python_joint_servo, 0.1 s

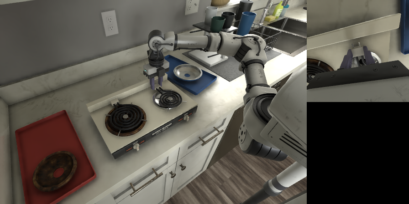R joints 52 104 -83 107 -75 93 -123, 712 26 90, 0 0 -100, -2 -100 0, 33. Torso joints 679. Base. Camera 201 393 585, 59 -41 -69, -57 -82 -1
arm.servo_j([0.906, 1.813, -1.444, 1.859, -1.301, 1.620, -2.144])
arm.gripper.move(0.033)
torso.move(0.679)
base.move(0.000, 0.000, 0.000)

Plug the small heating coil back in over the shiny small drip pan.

arm.servo_j([0.909, 1.808, -1.451, 1.860, -1.307, 1.617, -2.147])
arm.gripper.move(0.000)
